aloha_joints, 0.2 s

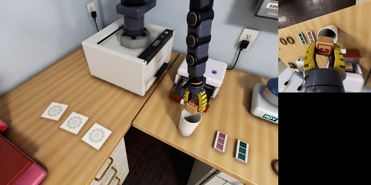R joints 33 23 -1 24 1 -1 -101, 401 -251 171, 25 -16 -95, -90 33 -29, 38. Camera 399 -650 605, -34 59 -73, 87 50 0
[0.569, 0.397, -0.014, 0.420, 0.015, -0.011, -1.764, 0.43]

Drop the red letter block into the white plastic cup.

[0.588, 0.408, -0.034, 0.398, 0.022, 0.021, -1.752, 0.23]
